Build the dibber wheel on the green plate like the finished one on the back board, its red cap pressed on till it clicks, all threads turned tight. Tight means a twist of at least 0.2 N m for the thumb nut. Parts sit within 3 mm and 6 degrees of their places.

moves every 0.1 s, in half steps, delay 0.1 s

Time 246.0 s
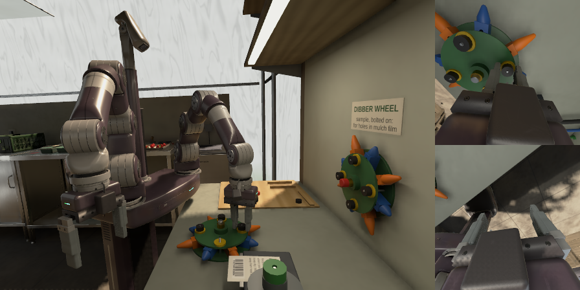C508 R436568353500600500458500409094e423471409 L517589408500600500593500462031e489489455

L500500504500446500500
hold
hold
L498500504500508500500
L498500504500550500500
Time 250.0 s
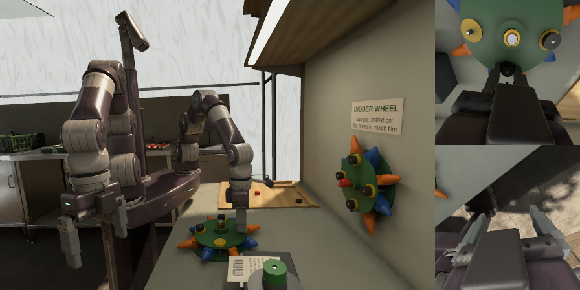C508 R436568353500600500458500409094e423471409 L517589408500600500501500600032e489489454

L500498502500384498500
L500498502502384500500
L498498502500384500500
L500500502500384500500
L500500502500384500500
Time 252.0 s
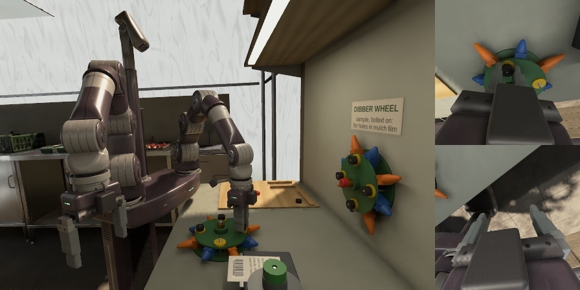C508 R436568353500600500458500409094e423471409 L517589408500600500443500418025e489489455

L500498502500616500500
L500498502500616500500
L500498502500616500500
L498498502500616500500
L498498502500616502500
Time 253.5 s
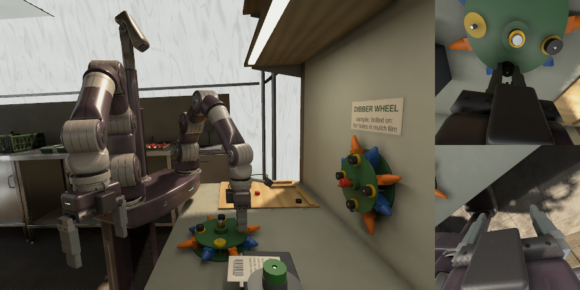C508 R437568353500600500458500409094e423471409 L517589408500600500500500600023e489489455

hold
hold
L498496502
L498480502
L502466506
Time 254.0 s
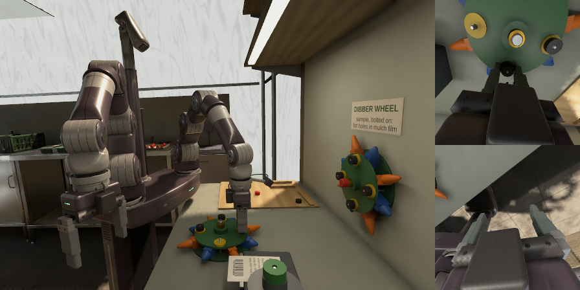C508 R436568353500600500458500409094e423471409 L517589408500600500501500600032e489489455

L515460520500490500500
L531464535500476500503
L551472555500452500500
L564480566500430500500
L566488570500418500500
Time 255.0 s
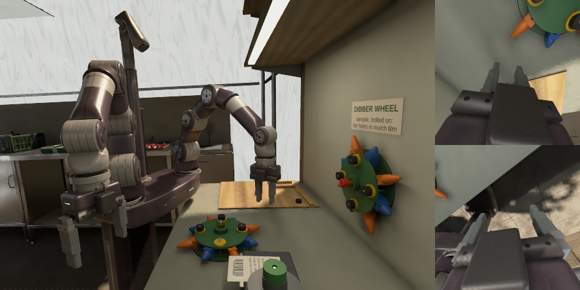C508 R436568353500600500458500409094e423471409 L541579433500600500412500547035e498483470

L549502553502414498500
L547504553502414500500
L549504553500416498500
L549506553500414498500
L551508555500414500500
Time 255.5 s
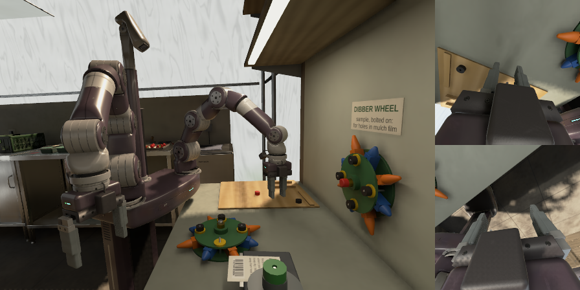C508 R437568353500600500458500409094e423471409 L555580448501600500406501467035e505484476

L554510559502416500500
L558514563502414498500
L562518566500416498500
L566526570500426498500
L562534566500440498500
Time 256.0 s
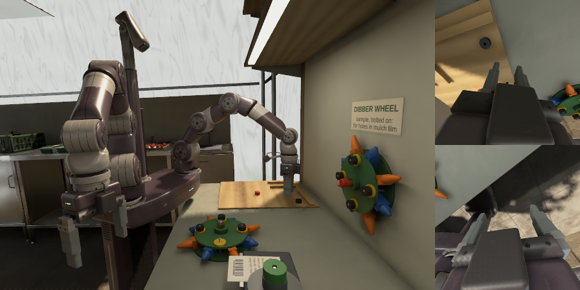C508 R437568353500600500458500409094e423471409 L572584465500600500459500409035e515490483

L543534547500464498500
L523530525
L506516510
L500504502
hold
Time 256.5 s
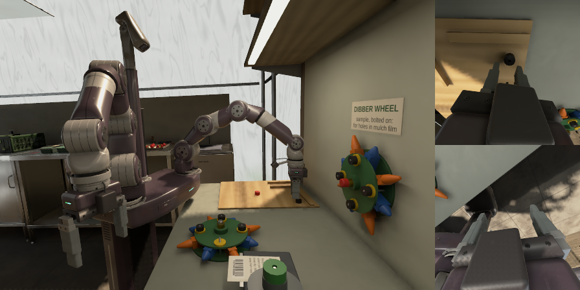C508 R437568353500600500458500409094e423471409 L580592473500600500480500402035e523498488

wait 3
L498498500
L498498498
hold
L498498500
hold
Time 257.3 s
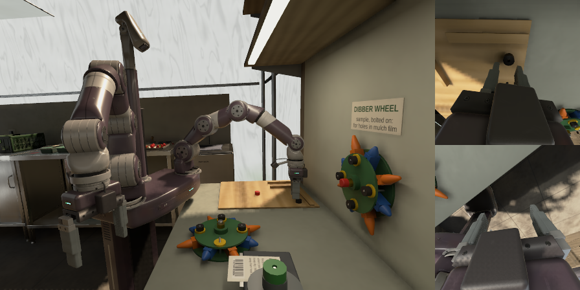C508 R437568353500600500458500409094e423471409 L580592473501600500480500402035e523498487

hold
R498494500e500494498 L498494502e502494498
R498482500e500478496 L498480502e504480498
R498468502e500466498 L498468500e504468498
R498464502e500462498 L498464500e502464498
R498470502e500472498 L498470502e500474498
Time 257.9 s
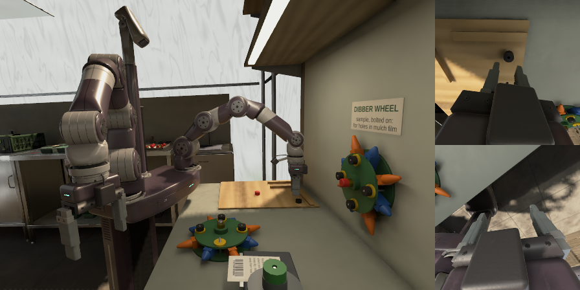C508 R437563353500600500458500409094e423467409 L580587473501600500480500402035e523494487

Re500488498 Le500490500
L500496500
hold
hold
hold
L508502500
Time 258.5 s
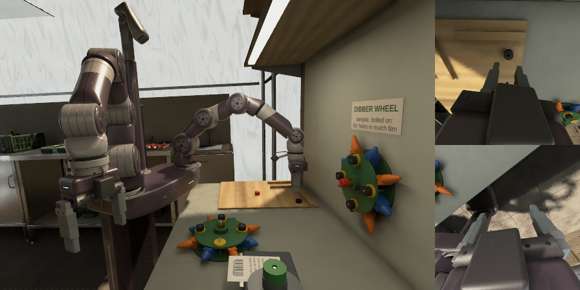C508 R437560353500600500458500409094e423463409 L580584473501600500480500402035e523490487

L518510498
R500498500 L516520500
L510524500
L502516500500500500500
hold
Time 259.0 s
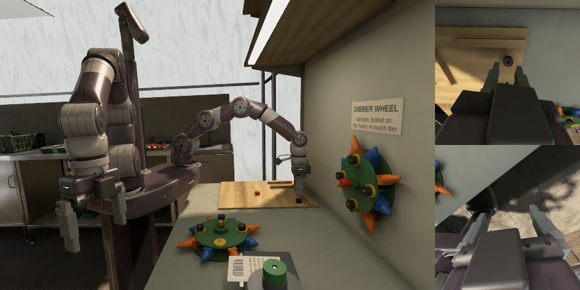C508 R437560353500600500458500409094e423463409 L584588473500600500480500402035e526495487

hold
hold
L500510500
L502524500
L500530500
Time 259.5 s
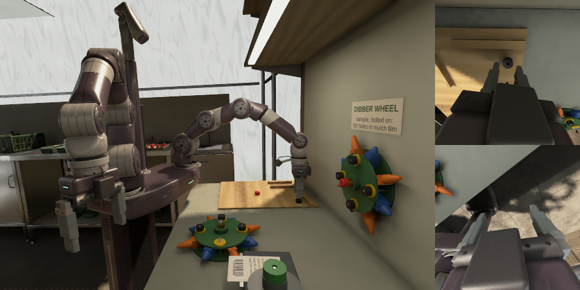C508 R437560353500600500458500409094e423463409 L584590472500600500480500402035e527496486

L498530500
L498522502
L500512502
hold
L498500500
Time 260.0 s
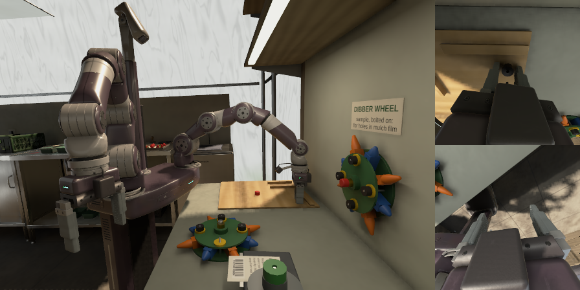C508 R437560353500600500458500409094e423463409 L584597472500600500480500402035e529500486

L498498500500500500465
hold
hold
hold
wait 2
L496482500
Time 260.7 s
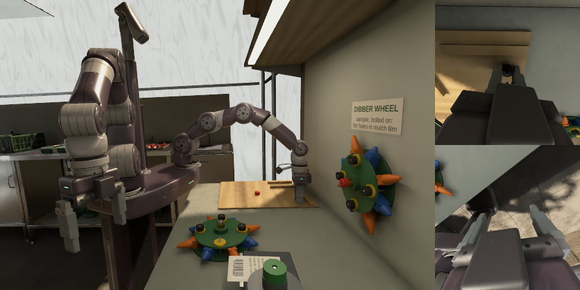C508 R437560353500600500458500409094e423463409 L584597472500600500480501402024e529501486

L492464496500498500500
L475454479500492500500
L455450457500484500500
L432452438500470500500
L418460424500458500500
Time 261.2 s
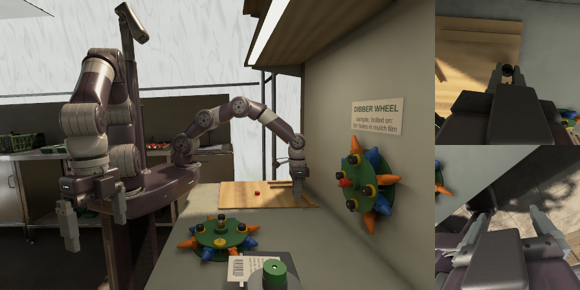C508 R437560354500600500458500409094e423463409 L579588467501600500486501401024e523493484

L410468418500446502500
L410474416498440502500
L408480416498434502500
L408484416498430502500
L408486414498426500500
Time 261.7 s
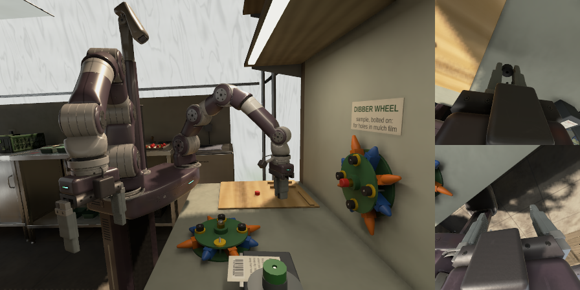C508 R437560353500600500458500409094e423463409 L555580445501600501537500407024e508481474

L406488414500424500500
L406492414498426502500
L408494414498428502500
L408498416498430500500
L408500416498434500500
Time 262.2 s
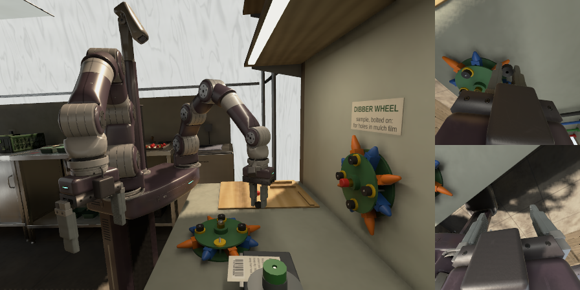C508 R437560353500600500458500409094e423463409 L530578421501600501588500452024e495479463

L408502414498440500500
L410504416498448500500
L416510424498458500500
L428516436498470502500
L455522457
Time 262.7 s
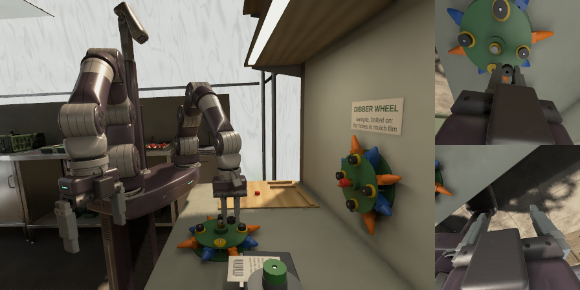C508 R436560353500600500458500409094e423463409 L506579398501600501600499503024e483483450

L475522479498496500500
L490514494498498500500
hold
L500500502
hold
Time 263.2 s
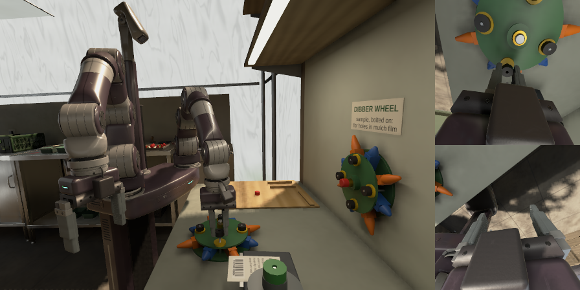C508 R436560353500600500458500409094e423463409 L500584392501600500600499510024e480487446

hold
hold
hold
L500498504
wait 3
L500502502
L498506502
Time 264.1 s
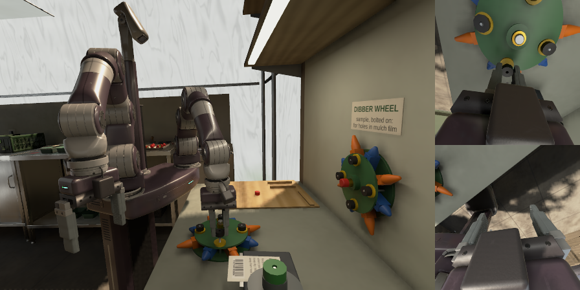C508 R436560353500600500458500409094e423463409 L500584392501600500600499510024e480487446

L498508502
L498510502
L500510502
L500512502
L500510502
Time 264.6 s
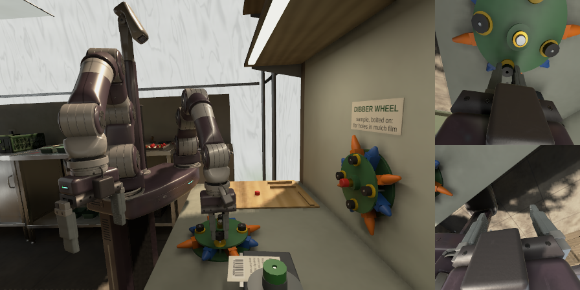C508 R436560353500600500458500409094e423463409 L500586392501600500600499510024e480488445

L500506502
hold
L500502502500508500500
L500502502500550500500
L500502502500594500500
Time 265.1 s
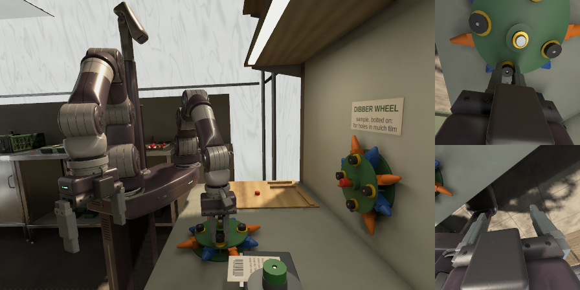C508 R436560353500600500458500409094e423463409 L500588392501600500600499507024e481489444

L498502502500612500500
L498502504500616500500
L498502504500618500500
L498502504502618500500
L498502504502616500500
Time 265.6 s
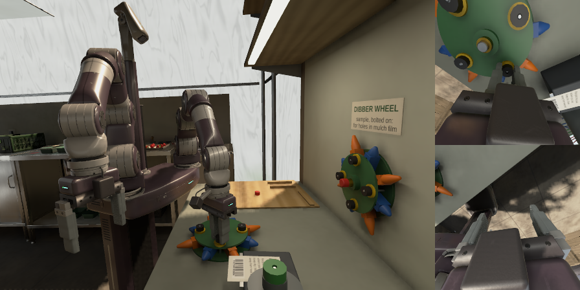C508 R437560353500600500458500409094e423463409 L500588392501600500568499427024e481489444

L498502504502618502500
L498502504502618502500
L498500504502618500500
L498500506502618500500
L498500506502618500500
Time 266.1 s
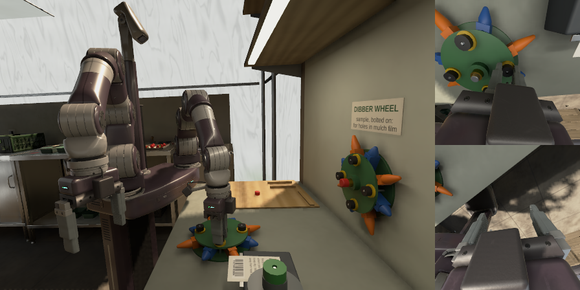C508 R436560353500600500458500409094e423463409 L500588392501600499454500411024e481490444

L498500506502618500500
L498500506502618500500
L498500506502618500500
L498500506502616500500
L498500506502618500500
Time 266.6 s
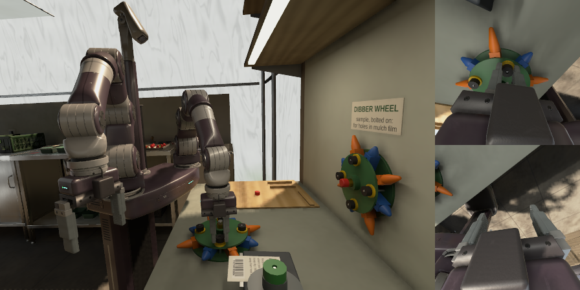C508 R436560353500600500458500409094e423463409 L500588392501600499400500491024e481490444

L500500506502618500500
L500500506502618500500
L500500506500618498500
L500500506500618500500
L500500506502616500500
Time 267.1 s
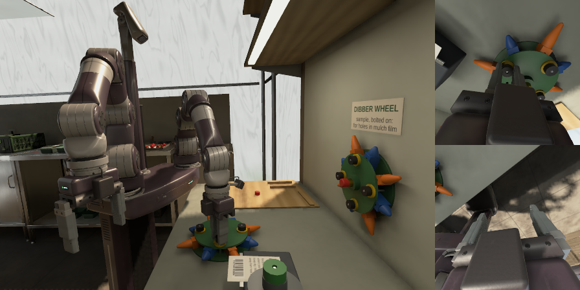C508 R436560353500600500458500409094e423463409 L499588392501600499458501591024e481489444

L500500504502618500500
L500500504500618500500
Re500502498 L500500504500618500500e502494496
L500500504500608498500
L500500504500572500500
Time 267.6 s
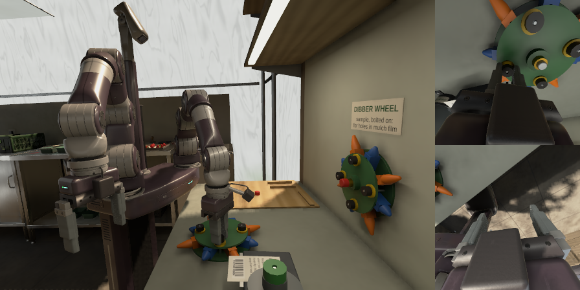C508 R436560353500600500458500409094e423463409 L499588392500600500563500578024e481489444

L500500504500532500500
L500500504500510500500
hold
hold
L500500504500450500510
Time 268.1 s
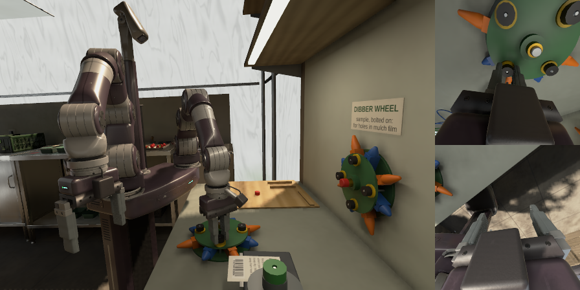C508 R436560353500600500458500409094e423463409 L500588392500600499586500552024e481489444

L500500504500400500508
L500500502500384500500
L500496500500382500500
L498498502500384500500
L500498502500384498500
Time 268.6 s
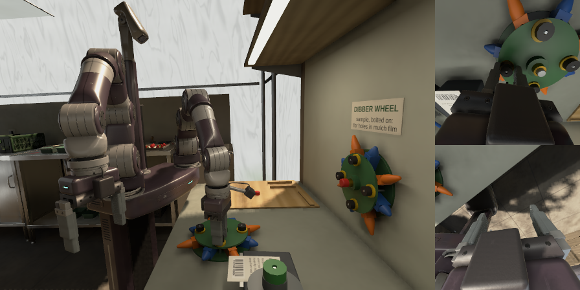C508 R437560353500600500458500409094e423463409 L500588392500600500521500598032e481489444

L500498502500384500500
L500498502500384500500
L500498502500384500500
L498498502500384500500
L498498502500384500500
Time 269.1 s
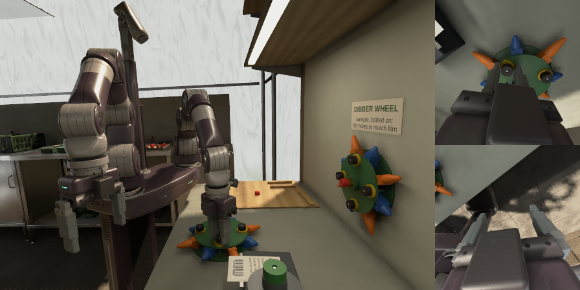C508 R436560353500600500458500409094e423463409 L500588392501600500421501562032e481489444

L500498502500384498500
L500500502500384498500
L498500502498384500500
L498498504498384500500
L500498504500384500500
